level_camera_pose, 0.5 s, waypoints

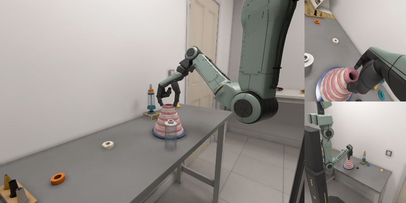R 74 169 711, -1 100 0, -98 -1 21, 32, tips 19 19 149, 19 87 150, 8 53 81, -13 50 72. Camera 329, -1 22 98, 100 3 0
R518542428499600500402499521032t500500500i500500500m500500500r500500500

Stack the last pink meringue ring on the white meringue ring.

R518543428498600500402498521040t500493500i500506500r500500501
